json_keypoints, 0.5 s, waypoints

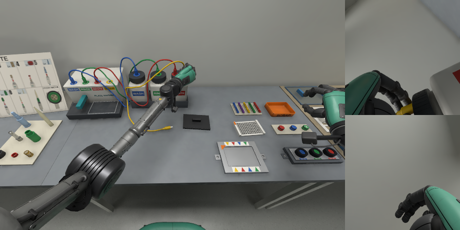R 466 -449 256, 80 -17 -57, 55 -12 82, 22, tips 15 28 124, 24 65 125, 7 65 125, -10 40 66, -21 39 60. L 740 -55 212, 99 14 -6, -15 98 -15, 8, tips 14 -35 124, 24 -58 126, 5 -58 125, -10 -42 56, -22 -42 51. Base. Head 0 43. Camera 107 0 567, 69 0 -73, 0 -100 0
{"right": {"points": [369.3, -428.5, 324.2, 454.2, -446.9, 238.7, 477.6, -452.0, 273.5], "thumb": [15.2, 28.0, 124.3], "index": [23.8, 65.0, 125.0], "middle": [6.5, 65.4, 125.1], "ring": [-9.9, 40.0, 66.3], "little": [-21.4, 38.8, 59.8]}, "left": {"points": [621.9, -71.9, 219.6, 738.3, -41.1, 210.0, 742.5, -68.3, 214.2], "thumb": [14.1, -35.4, 124.0], "index": [24.4, -58.3, 125.6], "middle": [5.3, -58.1, 124.6], "ring": [-9.7, -42.0, 56.0], "little": [-21.9, -41.7, 51.1]}, "base": [0.0, 0.0, 0.000], "head": [0.001, 0.756]}

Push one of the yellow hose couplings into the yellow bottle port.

{"right": {"points": [370.7, -428.5, 323.5, 455.3, -446.8, 237.7, 479.1, -452.0, 273.0], "thumb": [14.8, 27.7, 123.8], "index": [23.9, 65.9, 125.3], "middle": [6.4, 66.0, 125.0], "ring": [-10.0, 39.9, 66.3], "little": [-21.1, 38.8, 59.8]}, "left": {"points": [623.9, -63.9, 203.4, 740.9, -36.9, 194.7, 743.9, -56.5, 197.5], "thumb": [23.9, -86.7, 85.9], "index": [17.1, -27.4, 108.8], "middle": [4.3, -32.1, 107.6], "ring": [-9.8, -42.1, 55.9], "little": [-21.5, -41.7, 51.0]}, "base": [0.0, 0.1, 0.000]}
